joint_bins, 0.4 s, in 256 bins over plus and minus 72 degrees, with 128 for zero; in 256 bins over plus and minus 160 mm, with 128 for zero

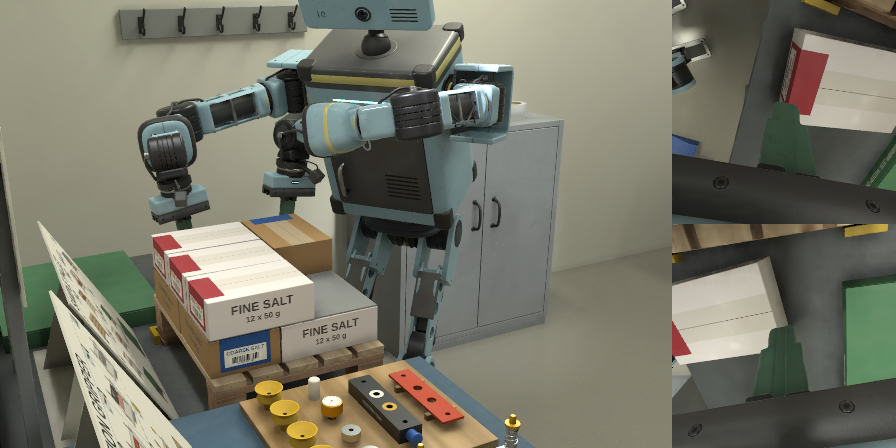R joints 103 31 -80 71 88 -93 -19, 584 -207 915, -11 9 -99, 85 -51 -14, 0. L joints 119 0 -103 102 84 -74 163, 381 -93 916, 13 -7 -99, 85 -51 14, 0. Torso joints 435. Base. Camera 1763 759 1453, -84 -44 -31, -46 89 -1

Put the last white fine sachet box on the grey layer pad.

122 127 126 126 124 134 127 0 122 127 122 125 121 133 128 1 128 128 128 128
